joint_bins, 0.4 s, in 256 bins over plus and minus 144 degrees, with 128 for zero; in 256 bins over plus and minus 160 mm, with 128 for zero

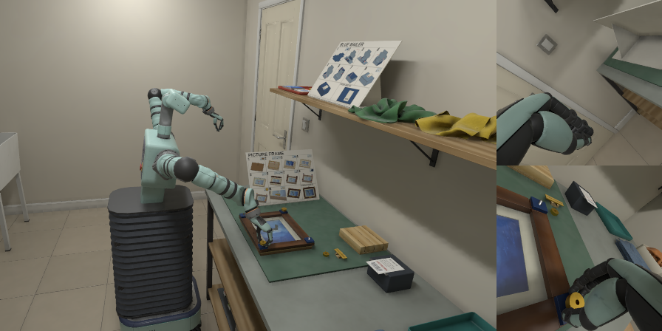R joints -38 110 19 108 73 -62 114, 405 -561 896, 0 1 -100, 57 -82 -1, 19, tips 12 23 105, 20 53 105, 6 56 106. L joints 36 140 -18 120 139 -53 35, 410 360 1156, 1 0 -100, -100 3 -1, 0, tips 12 -36 104, 20 -41 105, 6 -43 105. Torso joints 219. Base. Camera -45 -1661 1635, 30 90 -33, 95 -30 5

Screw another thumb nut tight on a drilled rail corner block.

122 144 126 122 146 123 152 52 128 128 128 127 129 128 128 129 128 129 128 128 128 128 128 128 0 128 128 128 128 128 128 128 128 128 128 128 128 128
